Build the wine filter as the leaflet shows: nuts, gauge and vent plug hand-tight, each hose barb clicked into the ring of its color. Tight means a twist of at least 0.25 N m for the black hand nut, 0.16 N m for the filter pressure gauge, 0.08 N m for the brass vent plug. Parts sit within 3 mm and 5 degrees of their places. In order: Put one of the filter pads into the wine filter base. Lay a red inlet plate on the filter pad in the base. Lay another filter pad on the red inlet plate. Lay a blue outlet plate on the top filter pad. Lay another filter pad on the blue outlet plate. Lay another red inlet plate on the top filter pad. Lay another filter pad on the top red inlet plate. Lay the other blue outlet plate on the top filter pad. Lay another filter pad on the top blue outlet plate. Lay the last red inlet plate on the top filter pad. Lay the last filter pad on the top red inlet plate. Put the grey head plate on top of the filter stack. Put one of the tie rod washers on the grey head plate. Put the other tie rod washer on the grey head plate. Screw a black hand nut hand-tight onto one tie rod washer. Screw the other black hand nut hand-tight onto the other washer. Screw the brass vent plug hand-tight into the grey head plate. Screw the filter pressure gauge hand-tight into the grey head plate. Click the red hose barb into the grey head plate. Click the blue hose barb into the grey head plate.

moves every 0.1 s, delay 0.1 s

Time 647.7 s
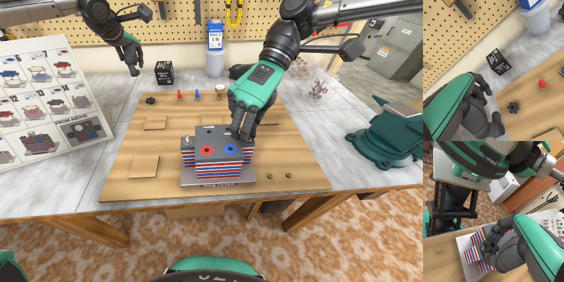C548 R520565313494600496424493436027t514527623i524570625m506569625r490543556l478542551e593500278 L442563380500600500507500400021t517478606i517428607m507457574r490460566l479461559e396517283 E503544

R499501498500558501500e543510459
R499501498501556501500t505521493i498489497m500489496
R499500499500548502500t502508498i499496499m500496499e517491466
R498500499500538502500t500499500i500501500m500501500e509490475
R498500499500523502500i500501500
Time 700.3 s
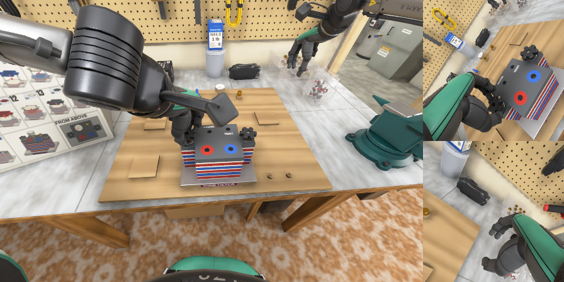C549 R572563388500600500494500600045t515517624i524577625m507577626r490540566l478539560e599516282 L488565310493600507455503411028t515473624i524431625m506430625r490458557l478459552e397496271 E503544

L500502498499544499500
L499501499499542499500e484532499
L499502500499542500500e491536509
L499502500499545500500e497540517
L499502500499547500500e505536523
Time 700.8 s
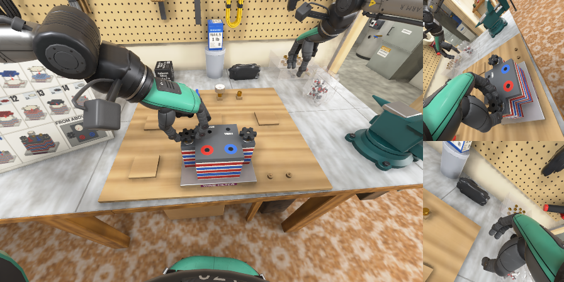C548 R572563388500600500494500600045t515517624i524577625m507577626r490540566l478539560e599516282 L488565310500600510404503472028t514473624i523432625m506430625r490458556l478459551e386514268 E503544

L499502500499551500500
L499502500499556500500
L500502501498558500500
L500502501498559501500
L501502501499559501500e545503536
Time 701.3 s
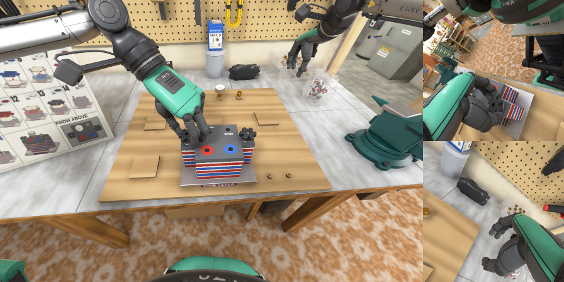C548 R572564388500600500494500600045t515517624i524577625m507577626r490540566l478539560e599516282 L487565310508600505422503562028t514474624i523432625m506430625r490458556l478459551e395526284 E503544

L501502501499558501500e546495530
L501501500499558501500e548493526
L502501500499559501500e547493521
L502501500499559501500e545477514
L502501500500558501500t501478493i499510497m500511496r500499499l500499500e542453502
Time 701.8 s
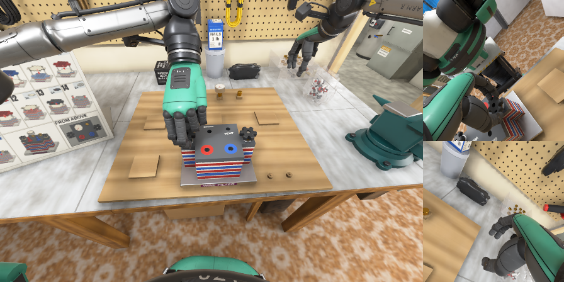C549 R572563387500600500494500600045t515517624i524577625m507577626r490540566l478539560e599516282 L487565310509599495518503598028t515474624i524432625m506431625r490458556l478459551e418524298 E503544

L502501500500551501500t500490498i499505499m500505499e534450494
L501500499500541502500t500501500i499500500m500501500r500501500l500501500e527462492
L501500499500526501500t499501500i500499500m500499500r500501501l500501500
L501501499500511501500t498501500i500499500m500498500e508492498
Lt498502500i500498500m500498500
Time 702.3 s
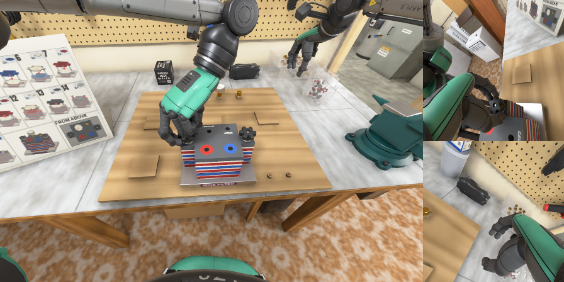C548 R572563387500600500494500600045t515517624i524577625m507577626r490540566l478539560e598516282 L487565310502600491584503554031t517476624i524430625m506430625r490458556l478459551e433505297 E503544

L500500499t498503500i500497500m500496500
L500500499500500500500t498507500i500494500m500494500r500501502l500500503
Lt498507500m500496500r500501506l501501503
Lr500501506l501501506
Lt500501500r500501503
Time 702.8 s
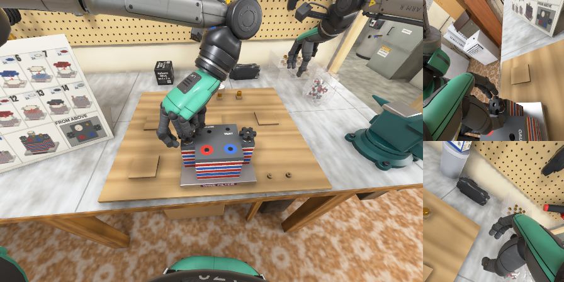C548 R572563388500600500494500600045t515517624i524577625m507577626r490540566l478539560e598516282 L487566310501600491585504552044t515483624i524424625m506423625r490459559l478460553e434504297 E503544

L500500500500491500500r500500502l501501504
L500500500500477500500r500500502l500500502
L499500500500463500500e486502498
L498500499500451499500r500500502l500500501e475500494
L498499499501444499500e467499490
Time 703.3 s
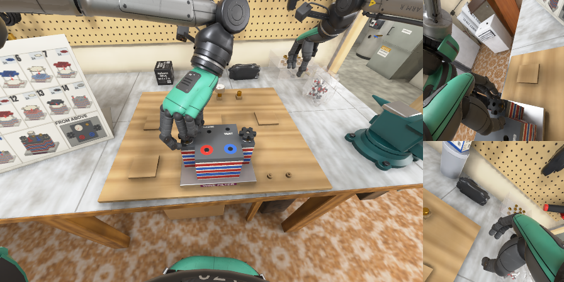C548 R572564388500600500494500600045t515517624i524577625m507577626r490540566l478539560e598516282 L487566310504600492565504576046t515484624i524423625m506423625r490460564l478461559e431505297 E503544

L499499498500442500500
L500500498500442499500e452515486
L500500498500442499500e445523481
L499500498500442499500
L499500498500442499500
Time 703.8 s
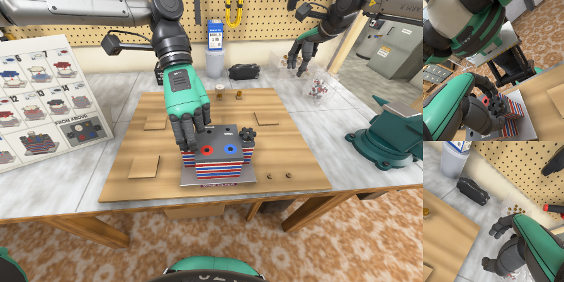C548 R572563388500600500494500600045t515517624i524577625m507577626r490540566l478539560e598516282 L487566310508600500466503594046t515484624i524423625m506423625r490460566l479461560e409510290 E503544

L501498499501442499500
L501499498501442499500e466495461
L502499498501446499500
L502498498501452499500
L502498499501457499500e493480475
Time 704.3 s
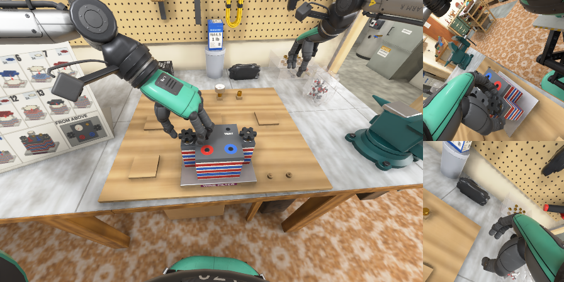C548 R572563388500600500494500600045t515517624i524577625m507577626r490540566l478539560e599516282 L487566310504600507401502517046t515484624i524423625m506423625r490460566l479461560e390510272 E503544

L501499500501460499500
L501499499501462500500e506475487
L501499499501464500500e507485497
L501500500501462500500e509494508
L501500500501459501500e513499519
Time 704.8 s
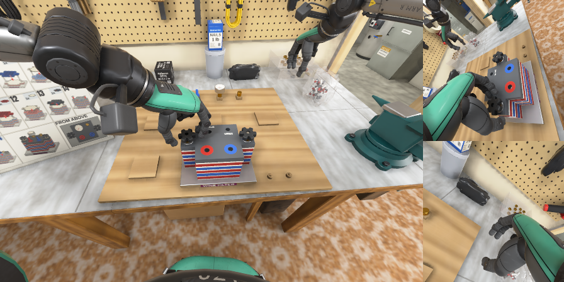C548 R572564388500600500494500600045t515517624i524577625m507577626r490540566l478539560e598516282 L487566310498600508416503446046t515484624i524423625m506423625r490460566l479461560e390500264 E503544

L501499501501456501500e523493526
L501499502501451500500
L501499501501446500500e555465524
L501499501501443501500
L501498501501442502500e566474519
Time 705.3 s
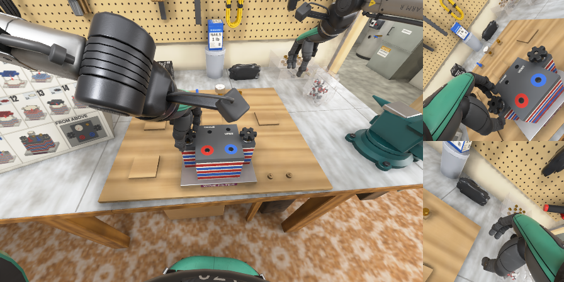C548 R572564388500600500494500600045t515517624i524577625m507577626r490540566l478539560e599516282 L488566310493600504486503401046t515484624i524423625m506423625r490460566l479461560e406492275 E503544

L500499501500442502500
L500499501500443501500t500497500i500503500m500503500e555488509
L499499500500451501500t500492500i500508500m500508500
L499499499500463501500t500498500i500502500m500502500e529498504
L500500499499479501500t500492499i499504499m500503499r500500499l500500499
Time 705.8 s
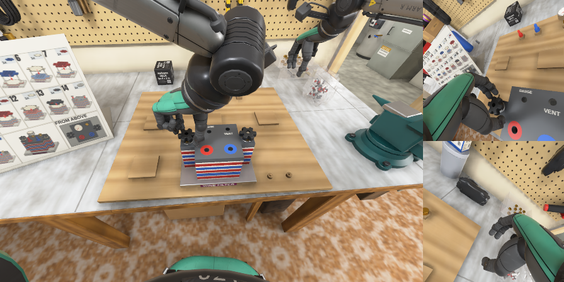C549 R572564388500600500494500600045t515517624i524577625m507577626r490540566l478539560e598516282 L487565310493600496577503437039t515481624i524427625m506427625r490460566l479461560e434483282 E503544

Lt501483496i499507498m500506497r500500497l500500497
Lt502472492i499513497m500513496l501500497
L499499499500503500500t501479494i499511498m500511497r500500497
L499499499500515500500t500484495i499509498r500500497l501499498
L500500499500529500500t500486496i499508498m499508497l501499498
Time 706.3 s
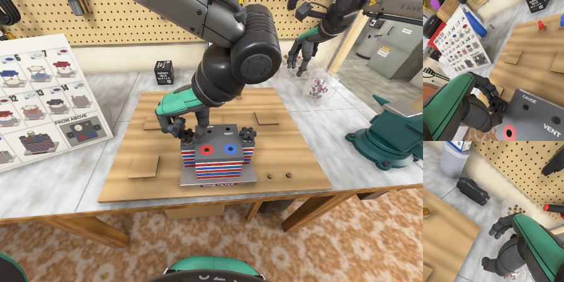C549 R572563387500600500494500600045t515517624i524577625m507577626r490540566l478539560e598516282 L488565310493600494587503451029t516474623i524431625m506430624r491460563l479461557e438483283 E503544

L500500498500543500500t500483495i499509498m499509497r500500497l500500498e470498491
L500500498500553500500t499486496i499507498m500508497l500500498
L500500498500557500500t499483495i499509498m500509497r499499497l500500498e446509486
L500500498499558500500t500480494i499510498m500510497l500499498
L499501497499558500500t500477493i499511497m500512496l500499498e434529481
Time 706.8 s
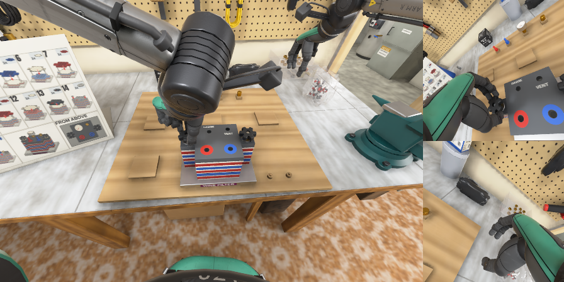C548 R572564388500600500494500600045t515517624i524577625m507577626r490540566l478539560e598516282 L488566310490600501526503403029t516474623i524431625m506430624r490460559l479460553e419485278 E503544

L499501497500557499500r500499499
L500501498500553499500t500476493i498514497m500514496r500499499l500499499e447538478
L499501498499548499500r500499499
L499501498499545499500
L500501499500543499500
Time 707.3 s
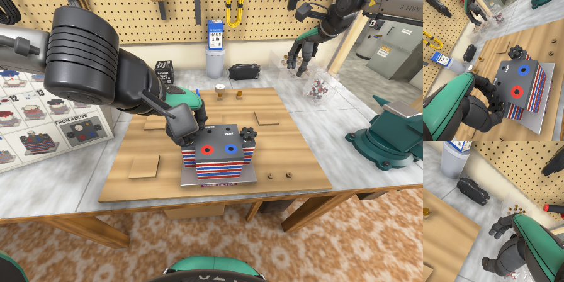C548 R572563388500600500494500600045t515517624i524577625m507577626r490540566l478539560e599516282 L488565310495600508433503426028t515473624i524431625m506430625r490458556l478458551e391502269 E503544

L500501499500542499500e488533503
L499502499499543500500t503475491i498512496m500514495r500499499e494539513
L499502500499546500500e502540521
L499502500499550500500e510533527
L499502500498554500500
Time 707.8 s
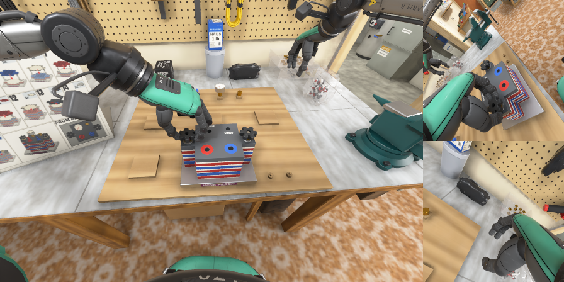C549 R572563387500600500494500600045t515517624i524577625m507577626r490540566l478539560e599516282 L487565310502600510400503496028t514474624i523432625m506431625r490457556l478458551e386520272 E503544

L499502500498557500500
L499502501499558500500e537504537
L500501501499558500500
L500501501499559501500e547499534
L501501501499559501500e550495530
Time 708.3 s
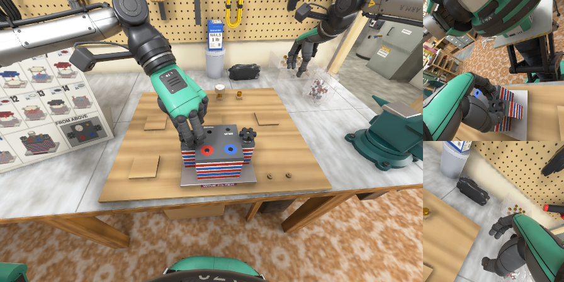C548 R572564388500600500494500600045t515517624i524577625m507577626r490540566l478539560e598516282 L487566310509600503445503584028t515474624i523432625m506431625r490457556l478458551e401527289 E503544

L501501501499558501500
L501501500499558501500e545486517
Re500500500 L502501500499559501500e543462507
L502500500500556502500t500483495i499508498m500509497e540448498
L501500500500546502500t500496499i500502499m500502499e532455493
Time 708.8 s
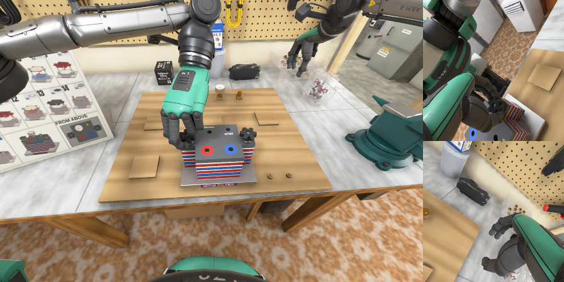C548 R572564388500600500494500600045t515517624i524577625m507577626r490540566l478539560e599516282 L487566310507599493548503588028t516474624i523432625m506431625r490457556l478458551e425518299 E503544

L501500500500534501500t500501500i500499500m500499500e521470493
L501500499500519501500t499501500i500499500m500499500
L500500499t499502500i500499500m500499500
Lt498502500i500498500m500498500
Lt498507500i500494500m500494500r500501502l500501501
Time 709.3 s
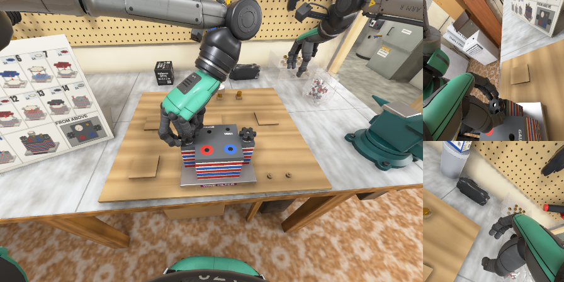C548 R572564388500600500494500600045t515517624i524577625m507577626r490540566l478539560e598516282 L487566310501600491585503552032t517476624i524430625m506429625r490457556l478458551e434505297 E503544

Lt498508500m500495500r500503503l500501503
Lt498507500r500502506l500501503
Lt499502500r500501504l501501506
L500500499t500499500
Lr500500502l501501504
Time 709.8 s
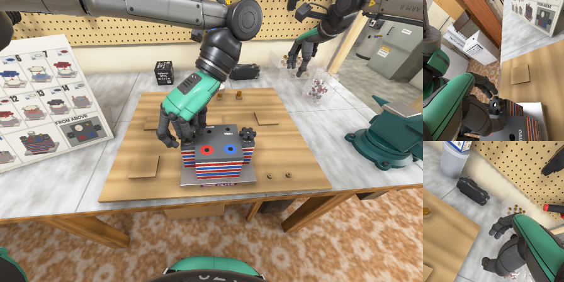C548 R572564388500600500494500600045t515517624i524577625m507577626r490540566l478539560e598516282 L487566310501600491585504552047t515485624i524424625m506423625r490460561l478460555e434505297 E503544

Lr500500502
Lr500500502
Lr500500502l500500501
L500499500500490499500r500500502
L499500500500475499500r500500502e492501499
L499500500500461500500
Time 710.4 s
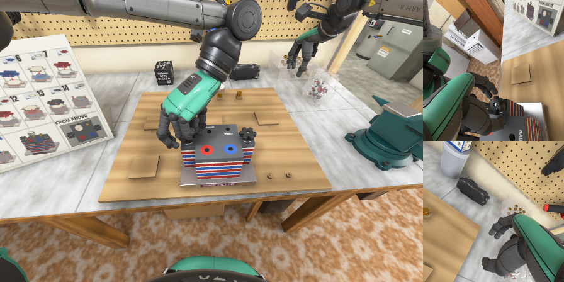C548 R572564388500600500494500600045t515517624i524577625m507577626r490540566l478539560e598516282 L487566310502600491582503557045t515483624i524424625m506423625r490460565l479461560e433505297 E503544

L499500499500450500500e475501494
L499500499500444499500e467499490
L499499499500442499500
L499500498500442499500e451515485
L499500498500442499500
